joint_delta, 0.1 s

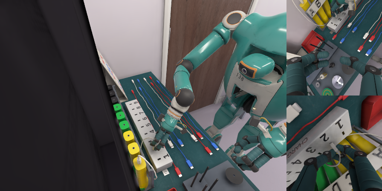R joints 57 19 -44 80 19 -72 4, 627 -31 76, 64 10 -76, 45 75 48, 0, tips 0 -3 143, 12 12 147, -12 -1 143. L joints 39 56 -23 126 58 -80 82, 465 182 182, 49 -33 -80, -82 -48 -31, 24, tips 0 21 129, 12 -20 131, -12 -20 131. Torso joints 484. Base. Camera 808 253 633, -34 -68 -65, -88 47 -4

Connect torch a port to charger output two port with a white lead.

R496498503484508515496500t500523484i500474487m500484491 L502500501498501500499500t500500500i500500500m500499500 B500500500
